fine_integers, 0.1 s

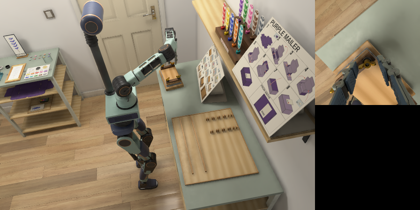R 428 466 113, 0 0 -100, 93 -38 0, 47. Base. Camera 211 -1180 1399, 1 68 -73, 98 -15 -12
42795,46614,11340,-26069,-17532,25,4661,0,0,0

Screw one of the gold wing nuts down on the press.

42787,46616,11343,-26060,-17543,26,2661,0,-9,0
